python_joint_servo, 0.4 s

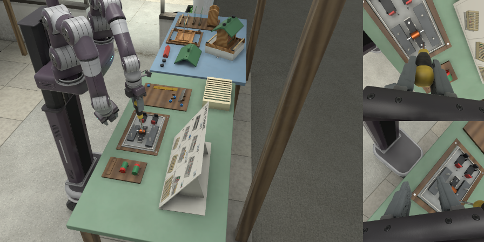R joints 38 4 69 96 31 41 -31, 241 -235 168, -12 52 -85, 61 71 35, 48. L joints -53 30 42 61 -6 44 -73, 364 -182 219, 9 0 -100, 76 -64 7, 29. Torso joints 873. Base. Camera 701 -1195 1074, -10 74 -66, 98 17 5
right.servo_j([0.659, 0.067, 1.209, 1.669, 0.538, 0.716, -0.538])
right.gripper.move(0.048)
left.servo_j([-0.920, 0.524, 0.729, 1.062, -0.109, 0.771, -1.271])
left.gripper.move(0.029)
torso.move(0.873)
base.move(0.000, 0.000, 0.000)

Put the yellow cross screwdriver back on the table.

right.servo_j([0.385, -0.056, 1.176, 1.744, 0.227, 0.614, -0.742])
left.servo_j([-0.875, 0.103, 1.057, 1.434, -0.519, 0.157, -1.361])
left.gripper.move(0.023)
